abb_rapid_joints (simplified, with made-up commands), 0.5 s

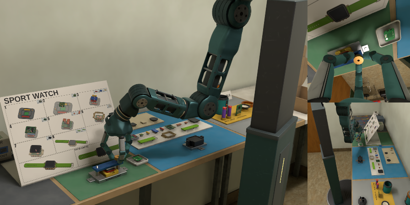R joints -61 8 102 -23 -79 -145, 310 323 58, -1 -1 -100, -92 -39 1, 26, tips 0 -22 152, 18 11 151, -18 11 151. Torso joints 779. Base. Camera -474 1323 694, 51 -80 -32, -83 -56 5
MoveAbsJ [-60.6,8.4,102.5,-23.4,-78.9,-144.7], v10, fine, tool0;
g_MoveTo 26.2;
Set_thumb [0.0,-21.8,151.7];
Set_index [18.5,10.7,151.3];
Set_middle [-18.3,10.6,151.3];
Set_torso [779.0];
Set_base [0.0,0.0,0.0];

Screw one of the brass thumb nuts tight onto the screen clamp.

MoveAbsJ [-64.1,13.5,95.4,-38.2,-94.9,-114.2], v150, fine, tool0;
g_MoveTo 5.6;
Set_thumb [0.0,-13.2,148.7];
Set_index [8.8,4.9,147.0];
Set_middle [-8.4,4.7,146.9];
